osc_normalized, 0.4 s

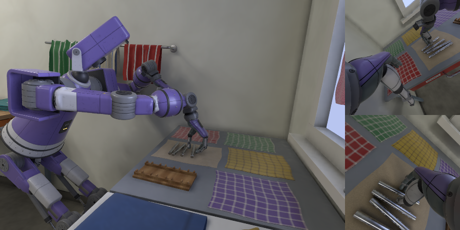R 632 122 802, -28 -1 -96, 96 5 -28, 23, tips 15 28 124, 21 66 125, 4 67 125, -12 67 121. L 415 328 953, 0 0 -100, -100 0 0, 96, tips 15 12 123, 21 -106 124, 4 -106 125, -13 -107 122. Base. Camera 778 -838 1157, -25 94 -21, 96 27 6

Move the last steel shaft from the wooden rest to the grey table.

[-0.001, 0.010, 0.013, -0.002, 0.193, -0.036, 0.51, 0.000, 0.000, 0.000, 0.000, 0.000, 0.000, 0.000, 0.000, 0.000, 0.000, 0.000, 0.000, 0.000, 0.000, 0.000, 0.000, 0.000, 0.000, -1.00, 0.000, 0.000, 0.000, 0.000, 0.000, 0.000, 0.000, 0.000, 0.000, 0.000, 0.000, 0.000, 0.000, 0.000, 0.000]
